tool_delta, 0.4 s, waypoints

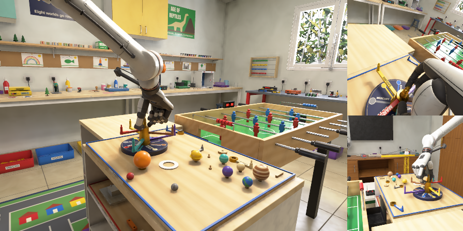R -106 232 810, -24 97 9, 42 2 91, 21, tips 25 36 154, 24 95 157, 9 63 93, -14 60 81, -32 59 73. Base. Camera 1101, 1 21 98, 100 -2 0

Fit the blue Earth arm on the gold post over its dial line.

R501501496500500500501t499500500i499502500m500500510r500496511l501497508 B500500500
